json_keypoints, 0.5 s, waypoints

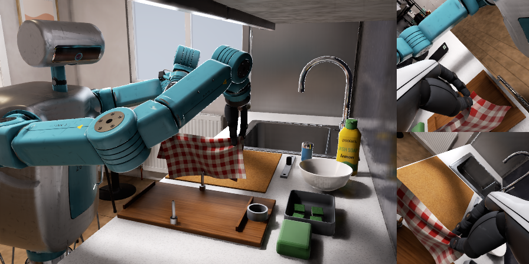R 599 -90 1089, 0 1 -100, 31 95 1, 0, tips 15 32 124, 21 45 124, 4 44 124. L 413 -32 1090, 0 -1 -100, 31 95 -1, 0, tips 18 -48 122, 21 -64 124, 4 -47 126. Base. Camera 558 -902 1322, -7 96 -26, 100 7 -1
{"right": {"points": [598.7, -90.8, 1208.9, 595.9, -99.5, 1088.9, 602.1, -80.5, 1089.0], "thumb": [15.0, 31.6, 124.0], "index": [21.3, 44.8, 123.8], "middle": [4.0, 43.9, 123.8]}, "left": {"points": [413.4, -30.8, 1209.5, 416.4, -22.0, 1089.5, 410.2, -41.1, 1089.6], "thumb": [17.9, -47.6, 122.3], "index": [20.9, -64.1, 124.3], "middle": [3.8, -47.3, 125.9]}, "base": [0.0, 0.0, 0.000]}

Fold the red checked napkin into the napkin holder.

{"right": {"points": [592.8, -113.3, 1157.6, 590.0, -122.1, 1037.6, 596.2, -103.1, 1037.7], "thumb": [15.6, 40.4, 122.0], "index": [20.5, 40.6, 121.8], "middle": [4.2, 43.3, 123.1]}, "left": {"points": [406.9, -54.5, 1158.1, 409.8, -45.6, 1038.1, 403.7, -64.7, 1038.2], "thumb": [15.8, -51.7, 120.6], "index": [20.9, -64.5, 124.2], "middle": [4.4, -43.7, 123.7]}, "base": [0.1, 0.5, 0.000]}
